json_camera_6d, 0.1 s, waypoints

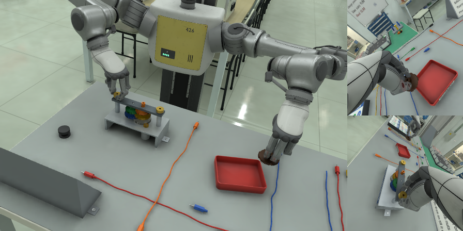R -181 -72 916, -12 78 62, 74 48 -47, 16, tips 16 35 134, 25 67 135, 7 66 134, -11 47 60. L 262 99 770, -11 78 61, 36 -54 76, 9, tips 16 -36 134, 26 -63 136, 7 -61 136, -11 -46 63. Camera 648, 11 -79 -61
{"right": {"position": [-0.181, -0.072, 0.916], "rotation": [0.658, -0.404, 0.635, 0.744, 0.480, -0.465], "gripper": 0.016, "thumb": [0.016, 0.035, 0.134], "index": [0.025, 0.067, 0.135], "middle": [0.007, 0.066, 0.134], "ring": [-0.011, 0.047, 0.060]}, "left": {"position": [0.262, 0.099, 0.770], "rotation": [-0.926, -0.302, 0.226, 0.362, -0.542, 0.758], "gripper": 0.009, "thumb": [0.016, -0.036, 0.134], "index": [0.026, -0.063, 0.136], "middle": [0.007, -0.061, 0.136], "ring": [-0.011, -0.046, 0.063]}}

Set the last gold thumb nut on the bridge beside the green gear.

{"right": {"position": [-0.181, -0.073, 0.917], "rotation": [0.985, 0.006, 0.175, 0.134, 0.618, -0.774], "gripper": 0.002, "thumb": [0.017, 0.051, 0.129], "index": [0.023, 0.055, 0.132], "middle": [0.007, 0.062, 0.133], "ring": [-0.011, 0.047, 0.060]}, "left": {"position": [0.263, 0.099, 0.770], "rotation": [-0.931, -0.293, 0.217, 0.350, -0.545, 0.762], "gripper": 0.000, "thumb": [0.016, -0.043, 0.132], "index": [0.026, -0.059, 0.135], "middle": [0.007, -0.059, 0.135], "ring": [-0.011, -0.045, 0.064]}}
